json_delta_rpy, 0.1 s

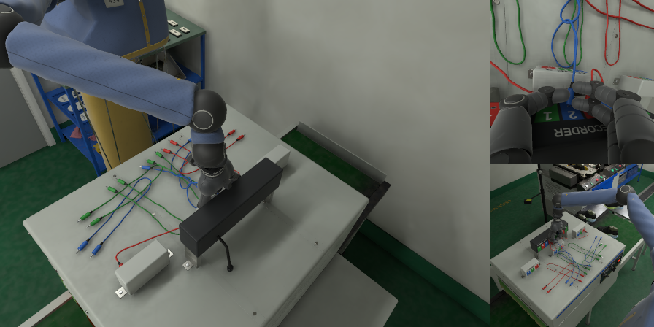R 910 -242 102, -8 25 -96, -9 96 26, 3, tips 0 -15 160, 15 10 161, -15 10 160. Base. Camera 1302 -660 887, -41 54 -74, 73 68 9

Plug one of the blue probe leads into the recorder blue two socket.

{"arm": {"position": {"x": 1.5, "y": -0.2, "z": 0.2}, "grip": 0.00, "thumb": {"thumb_x": 0.0, "thumb_y": 1.0, "thumb_z": -0.5}}}
